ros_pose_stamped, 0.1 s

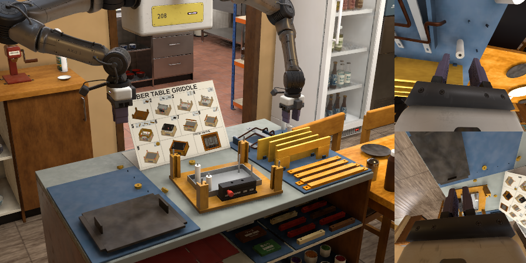R 341 -339 334, 1 -1 -100, -99 10 -1, 13. L 161 505 109, 0 0 -100, 0 100 0, 42. Base. Camera 1614 -820 846, -80 47 -38, 51 86 0
right_pose: {position: {x: 0.3415, y: -0.3392, z: 0.3338}, orientation: {x: 0.670, y: -0.743, z: 0.004, w: 0.000}}
right_gripper: {position: 0.0127}
left_pose: {position: {x: 0.1613, y: 0.5052, z: 0.1087}, orientation: {x: 0.000, y: 1.000, z: 0.000, w: 0.002}}
left_gripper: {position: 0.0424}
base: {forward: 0.0000, left: 0.0000, turn_left: 0.000}

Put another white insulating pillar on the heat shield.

left_pose: {position: {x: 0.1605, y: 0.5046, z: 0.0992}, orientation: {x: 0.000, y: 1.000, z: 0.000, w: 0.002}}
